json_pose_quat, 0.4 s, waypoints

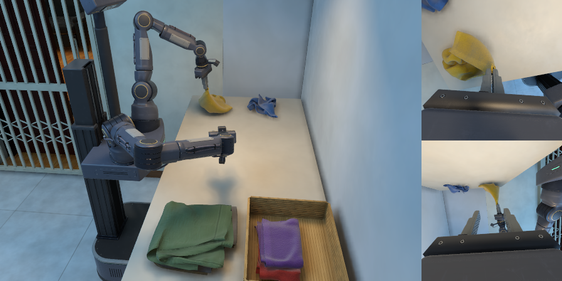R 473 -76 188, -17 94 -31, -98 -17 0, 50. L 352 400 207, 11 10 -99, -37 -92 -13, 2. Base. Camera 586 -1425 973, -10 85 -52, 99 11 -1
{"right": {"position": [0.473, -0.076, 0.188], "rotation": [0.377, -0.621, 0.520, 0.450], "gripper": 0.050}, "left": {"position": [0.352, 0.400, 0.207], "rotation": [0.060, -0.979, 0.192, -0.043], "gripper": 0.002}, "base": [0.000, 0.000, 0.000]}

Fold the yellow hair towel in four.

{"left": {"position": [0.376, 0.362, 0.279], "rotation": [0.046, -0.995, 0.069, -0.062]}}
